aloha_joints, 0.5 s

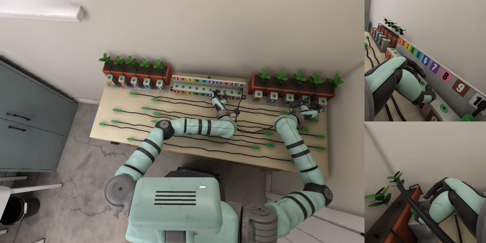R joints 34 61 -27 100 139 100 -51, 603 -485 93, 91 -20 -36, -19 -98 7, 10, tips 14 23 91, 14 56 92, 5 37 63. L joints 80 4 -78 70 128 127 -49, 607 -80 76, 91 -27 -31, -32 -94 -9, 10, tips 14 -23 91, 15 -55 92, 5 -36 63. Torso joints 214. Base. Camera 195 -37 940, 25 15 -96, 18 -98 -10
[1.401, 0.070, -1.368, 1.230, 2.232, 2.216, -0.856, 0.12, 0.014, -0.023, 0.091, 0.015, -0.055, 0.092, 0.005, -0.036, 0.063, 0.588, 1.072, -0.479, 1.750, 2.419, 1.751, -0.898, 0.13, 0.014, 0.023, 0.091, 0.014, 0.056, 0.092, 0.005, 0.037, 0.063, 0.214, 0.000, 0.000, 0.000]

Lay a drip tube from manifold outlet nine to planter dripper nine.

[1.398, 0.085, -1.373, 1.258, 2.227, 2.217, -0.858, 0.12, 0.014, -0.023, 0.091, 0.015, -0.056, 0.092, 0.005, -0.036, 0.063, 0.571, 1.081, -0.474, 1.764, 2.415, 1.727, -0.881, 0.13, 0.014, 0.023, 0.091, 0.014, 0.056, 0.092, 0.006, 0.036, 0.063, 0.214, 0.000, 0.000, 0.000]
